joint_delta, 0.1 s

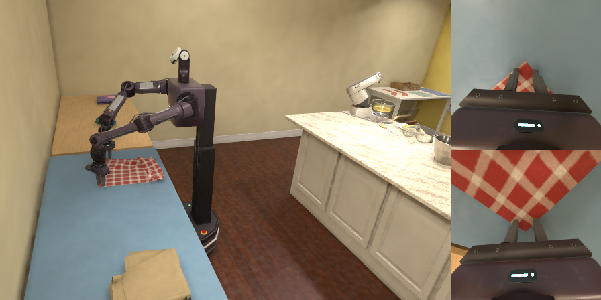R joints 88 14 -126 67 -55 11 26, 551 -117 816, 0 0 -100, 85 53 0, 29. L joints 79 17 -112 46 -64 9 -17, 608 204 816, 0 0 -100, 65 -76 0, 29. Torso joints 779. Base. Camera 615 1943 1846, -38 -82 -42, -92 38 8

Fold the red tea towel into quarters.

R497498499496502500499500 L497498499496503501499500 B500500500
